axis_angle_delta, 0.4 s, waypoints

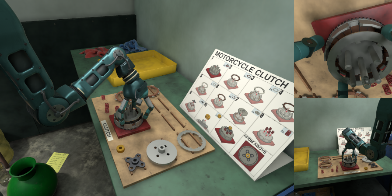R 394 -131 76, 0 0 -100, -19 98 0, 100, tips 0 -39 152, 59 34 154, -60 34 155. Base. Camera -96 -453 546, 73 40 -56, 49 -87 1

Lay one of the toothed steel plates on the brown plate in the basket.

position: 0.0 -0.1 -0.2; rotation: -0.10 -0.92 -0.38 0.1; gripper: 8.5; thumb: 0.0 0.0 0.0; index: -1.1 -0.6 0.1; middle: 1.2 -0.7 0.2
